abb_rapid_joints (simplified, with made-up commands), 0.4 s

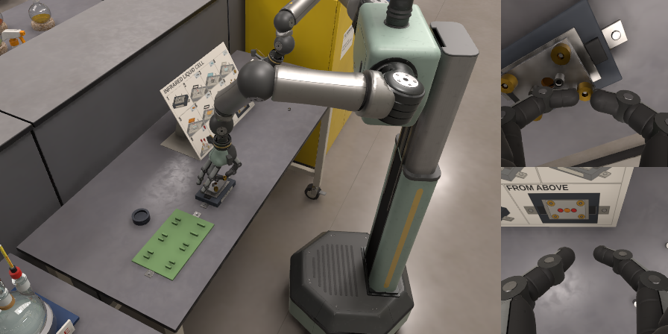R joints 100 75 -120 132 -65 -37 -108, 452 -374 142, 42 -16 -89, -36 -93 0, 17, tips 0 -18 145, 23 103 129, 0 16 146, -23 102 130. L joints 102 7 -138 88 -43 13 -154, 539 77 52, 0 -1 -100, -83 -56 1, 9, tips 0 14 128, 23 -86 141, 0 -12 130, -23 -93 137. Torso joints 793. Base. Camera 368 1210 1146, 5 -74 -67, -100 -7 0
T_ROB_R: MoveAbsJ [100.3,74.8,-119.8,131.8,-64.9,-36.7,-107.8], v10, fine, tool0;
T_ROB_R: g_MoveTo 16.9;
T_ROB_R: Set_thumb [0.0,-18.4,144.9];
T_ROB_R: Set_index [23.0,102.6,129.1];
T_ROB_R: Set_middle [0.0,16.2,146.4];
T_ROB_R: Set_ring [-23.0,102.1,129.5];
T_ROB_L: MoveAbsJ [101.6,7.0,-138.4,88.1,-42.9,12.9,-154.2], v10, fine, tool0;
T_ROB_L: g_MoveTo 8.9;
T_ROB_L: Set_thumb [0.0,14.3,128.4];
T_ROB_L: Set_index [23.0,-86.2,140.6];
T_ROB_L: Set_middle [0.0,-12.3,130.4];
T_ROB_L: Set_ring [-23.0,-93.2,137.1];
Set_torso [793.4];
Set_base [0.0,0.0,0.0];

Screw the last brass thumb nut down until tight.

T_ROB_R: MoveAbsJ [100.3,74.8,-119.9,131.7,-64.8,-36.7,-107.9], v10, fine, tool0;
T_ROB_R: g_MoveTo 17.0;
T_ROB_R: Set_thumb [0.0,-18.8,144.7];
T_ROB_R: Set_index [23.0,102.5,129.1];
T_ROB_R: Set_middle [0.0,16.0,146.4];
T_ROB_R: Set_ring [-23.0,102.0,129.6];
T_ROB_L: MoveAbsJ [94.1,13.3,-124.3,86.1,-56.5,6.3,-118.6], v150, fine, tool0;
T_ROB_L: g_MoveTo 12.5;
T_ROB_L: Set_thumb [0.0,16.8,128.4];
T_ROB_L: Set_index [23.0,-86.8,140.1];
T_ROB_L: Set_middle [0.0,-14.3,130.3];
T_ROB_L: Set_ring [-23.0,-93.6,137.0];
Set_base [0.0,0.1,0.0];
